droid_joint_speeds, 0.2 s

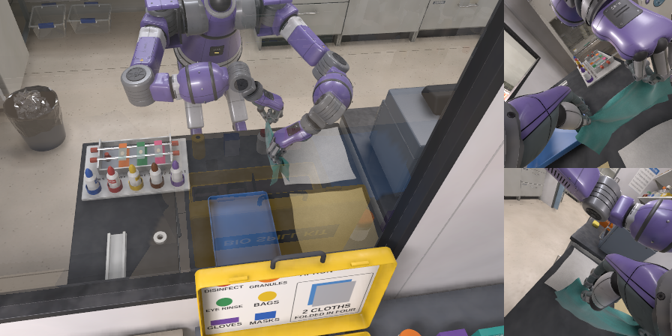R joints 117 25 -82 109 87 -60 1, 431 90 156, -1 0 -100, 12 99 0, 0, tips 18 45 121, 22 58 126, 7 50 123, -10 44 55. L joints 105 27 -54 67 97 -91 -60, 587 94 155, 0 0 -100, 11 99 0, 0, tips 15 -60 120, 21 -71 125, 4 -71 124, -13 -69 121. Torso joints 339. Base. Camera 1433 -283 1169, -61 20 -76, 26 97 5

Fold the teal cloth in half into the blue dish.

[0.00, -0.15, 0.00, -0.18, 0.00, -0.01, -0.03, 1.00, 0.000, 0.000, 0.000, 0.000, 0.000, 0.000, 0.000, 0.000, 0.000, 0.000, 0.000, 0.000, 0.02, 0.01, 0.02, -0.14, 0.01, -0.06, -0.13, 1.00, 0.000, 0.000, 0.000, 0.000, 0.000, 0.000, 0.000, 0.000, 0.000, 0.000, 0.000, 0.000, 0.001, 0.000, 0.000, 0.00]
